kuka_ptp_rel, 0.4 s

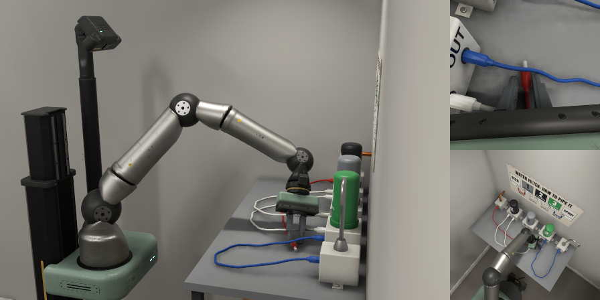R joints -33 37 -28 85 -20 66 88, 611 15 23, 4 -56 -82, -94 -30 16, 21. Torso joints 330. Base. Camera 779 -1253 593, -27 93 -25, 96 27 0

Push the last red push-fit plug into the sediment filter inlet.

PTP_REL {A1 0.19, A2 0.20, A3 -0.03, A4 0.35, A5 0.00, A6 -0.60, A7 0.03}
